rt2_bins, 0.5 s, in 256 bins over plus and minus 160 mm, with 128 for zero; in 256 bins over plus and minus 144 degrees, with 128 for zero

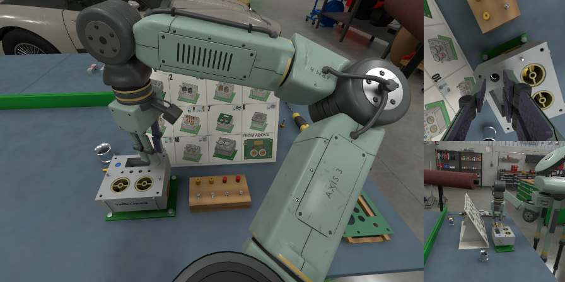R 485 211 1000, 0 0 -100, -99 15 0, 24. Base. Head 13 45. Camera 236 18 1317, 69 15 -70, 22 -98 0

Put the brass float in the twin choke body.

0 128 128 128 128 128 128 204 132 119 128 128 128
